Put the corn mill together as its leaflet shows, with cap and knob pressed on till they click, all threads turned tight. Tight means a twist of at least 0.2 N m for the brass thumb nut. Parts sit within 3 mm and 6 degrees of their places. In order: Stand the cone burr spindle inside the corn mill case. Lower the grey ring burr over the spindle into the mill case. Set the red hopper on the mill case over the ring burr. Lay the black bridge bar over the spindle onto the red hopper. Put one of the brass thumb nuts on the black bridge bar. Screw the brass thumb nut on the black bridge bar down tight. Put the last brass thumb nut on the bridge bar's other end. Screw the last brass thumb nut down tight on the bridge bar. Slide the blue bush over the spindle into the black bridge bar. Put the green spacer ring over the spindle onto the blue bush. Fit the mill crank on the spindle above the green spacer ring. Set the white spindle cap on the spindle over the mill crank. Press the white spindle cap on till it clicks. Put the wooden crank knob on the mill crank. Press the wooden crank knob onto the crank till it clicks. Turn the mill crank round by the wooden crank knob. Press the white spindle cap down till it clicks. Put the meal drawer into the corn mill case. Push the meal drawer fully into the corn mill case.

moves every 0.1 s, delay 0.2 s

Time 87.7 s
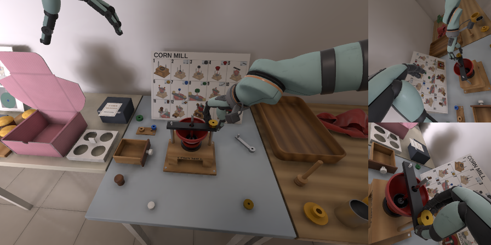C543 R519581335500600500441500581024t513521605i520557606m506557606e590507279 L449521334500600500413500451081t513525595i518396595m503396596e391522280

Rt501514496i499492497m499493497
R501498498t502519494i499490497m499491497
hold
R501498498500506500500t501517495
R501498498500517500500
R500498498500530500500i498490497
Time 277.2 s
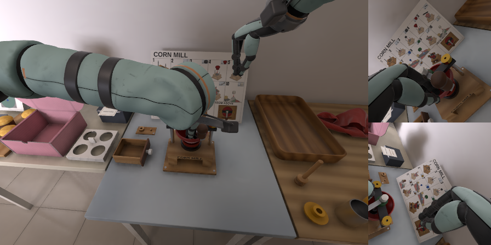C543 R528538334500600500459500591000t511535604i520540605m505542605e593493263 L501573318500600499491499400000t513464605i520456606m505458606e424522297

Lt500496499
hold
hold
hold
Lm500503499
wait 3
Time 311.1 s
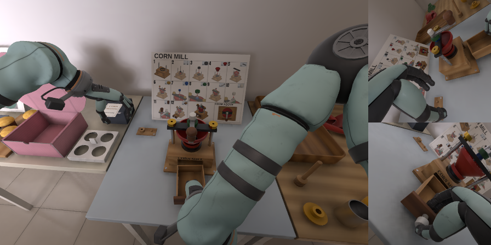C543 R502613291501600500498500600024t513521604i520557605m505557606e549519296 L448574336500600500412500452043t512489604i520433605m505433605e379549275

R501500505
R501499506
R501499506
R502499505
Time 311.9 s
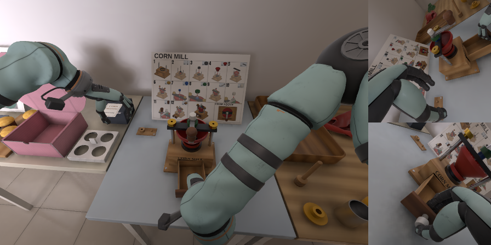C543 R503613295501600500498500600024t512521604i520557605m505557606e553520296 L448574336500600500412500452043t512489604i520433605m505433605e379549275

R494498502500507500500
R494498503500507500500
R498499504
R500499506
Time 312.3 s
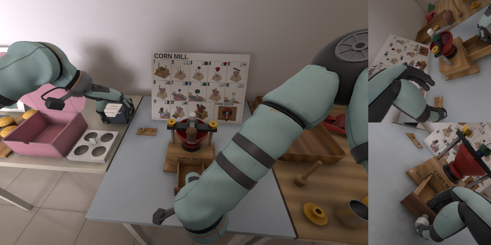C543 R501613297500600499507501600024t512521604i520557605m505557606e550521296 L448574336500600500412500452043t512489604i520433605m505433605e379549275

R501499510501500500500
R501499514502500500500
R501499516502500500500
R501499517502500500500
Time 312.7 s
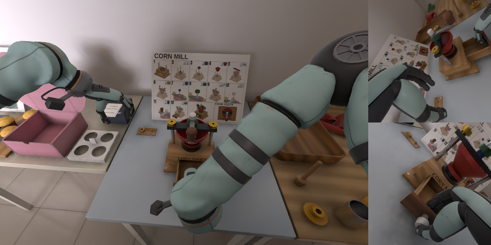C543 R501614301500600500508500600024t512521604i520557605m505557606e551521296 L448574336500600500412500452043t512489604i520433605m505433605e379549275

R501499515
R502499512501500500500
R502498506
R501498501
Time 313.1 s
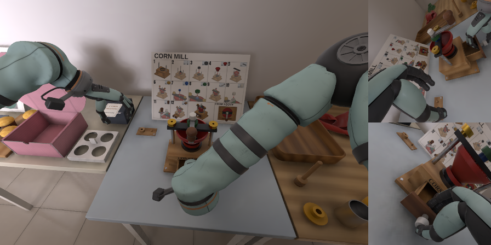C543 R501614308501600502508498600024t512521604i520557605m505557606e553521297 L448574336500600500412500452043t512489604i520433605m505433605e379549275

hold
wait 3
Rt503518495m500489496
R501499498
hold
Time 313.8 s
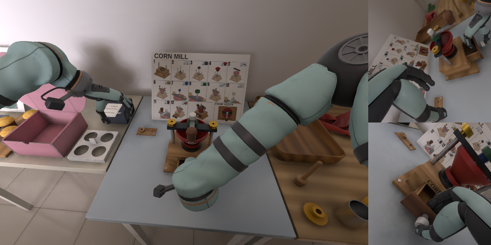C543 R501614309501600502508498600024t513521604i520557605m505557606e553521297 L448574336500600500412500452043t512489604i520433605m505433605e379549275

hold
R500498499
Rt501514497i499493499m499492497
R501498499t500505499i500498499m500497499
R501496499t500499500i500501500m500501500
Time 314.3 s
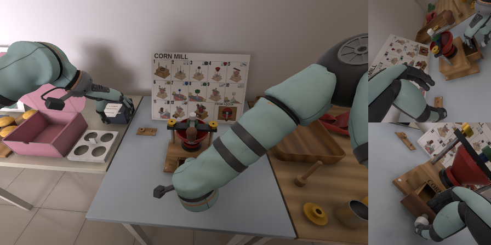C543 R501614309501600502508498600024t513520604i520557605m506557606e553521297 L448574336500600500412500452043t512489604i520433605m505433605e379549275

R501485499t500499500
R501475496t500498500i500502500m500502500
R500480483499500500500t500498500i500502500m500502500
R498492469t500494500i500506500m500507500
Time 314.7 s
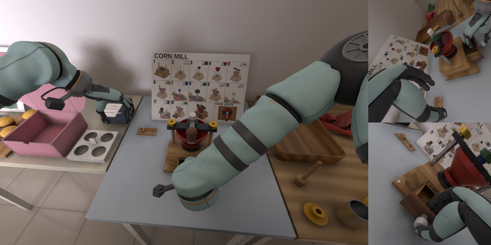C543 R501610309501600502508498600027t513518605i520558605m506558606e555517295 L448574335500600500412500452043t512489604i520433605m505433605e379549274

R498505468499500501500t500496500i500506500
R499514476498500501500
R500517493
R502514509
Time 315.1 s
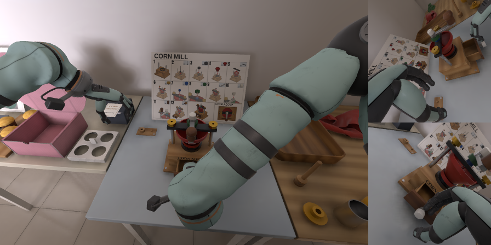C543 R500609298500600501508499600037t513514605i520564605m506564606e550518295 L448574336500600500412500452043t512489604i520433605m505433605e379549275

R503507518
R504504523m500505501
R503504522i500506501m500508502
R503504517i500507501m500509502
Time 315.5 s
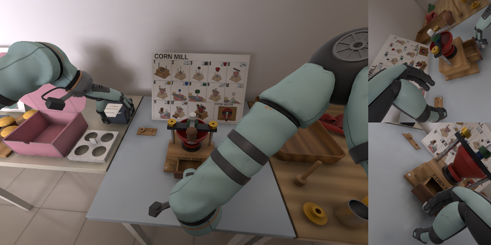C543 R500613302500600500508500600033t513514604i520560605m505559604e551521297 L448574336500600500412500452043t512489604i520433605m505433605e379549276

R502503514i500510501m501511502
R501502511m501509501
R501501506i500507500m501508501
R500501502500500500500
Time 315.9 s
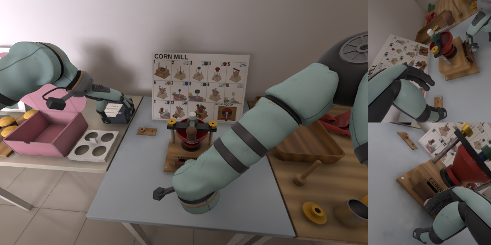C543 R501614308500600500508500600037t513514604i520563605m505563604e554521297 L448574336500600500412500452043t512489604i520433605m505433605e379549275

Ri501507500m502508502
hold
R500501501m502508502
R499499490m502508502
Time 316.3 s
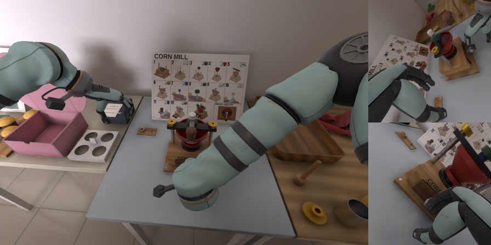C543 R501614309500600501509499600038t513514604i520564605m504564605e553521298 L448574336500600500412500452043t512489604i520433605m505433605e379549276

R498496479
R498484476i500499500m501502500
R499470478499499500500i499496500m499495499
R501459481m499494499
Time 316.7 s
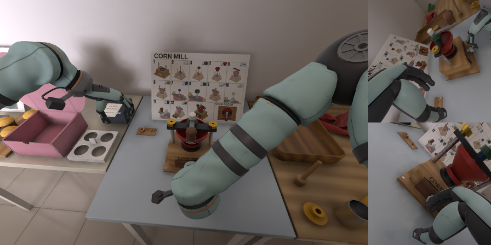C543 R500612302500600500508500600044t513514604i521570605m506572607e551518295 L448574336500600500412500452043t512489604i520433605m505433605e379549274

R501453483
R500451485
R499454487499499500500i500499500
R500464490
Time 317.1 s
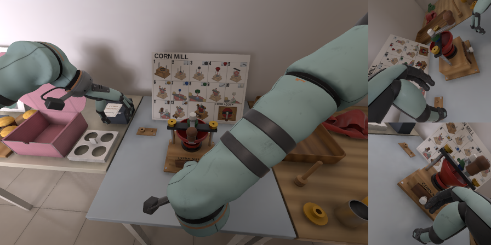C543 R500595295500600500507500600040t513514604i520566605m506566606e556504288 L448574336500600500412500452043t512489604i520433605m505433605e379549275

R500476492m500499500
R500488495
R501495498
hold
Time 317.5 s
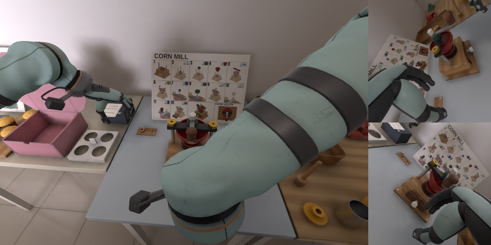C543 R500581291500600499507501600039t513514605i520565605m506566606e559497283 L448574336500600500412500452043t512489604i520433605m505433605e379549275

R501499499
hold
hold
hold
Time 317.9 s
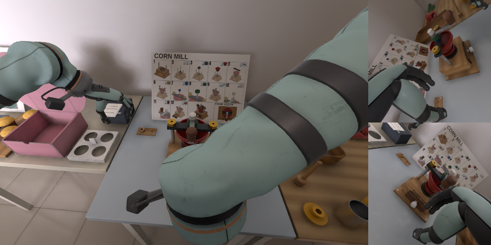C543 R500581291500600499507501600039t513514605i520565605m505565606e559497283 L448574336500600500412500452043t512489604i520433605m505433605e379549275

hold
hold
hold
hold
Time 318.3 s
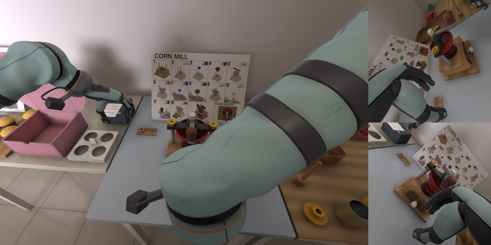C543 R500581291500600499507501600039t513514605i520565605m505565606e559497283 L448574336500600500412500452043t512489604i520433605m505433605e379549275

hold
hold
hold
hold
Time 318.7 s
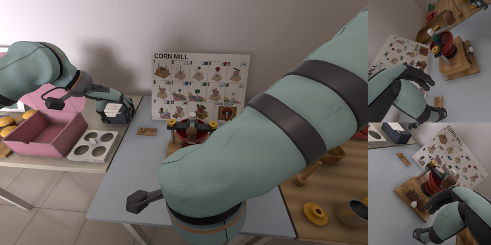C543 R500581291500600499507501600039t513514605i520565605m505565606e559497283 L448574336500600500412500452043t512489604i520433605m505433605e379549275

done
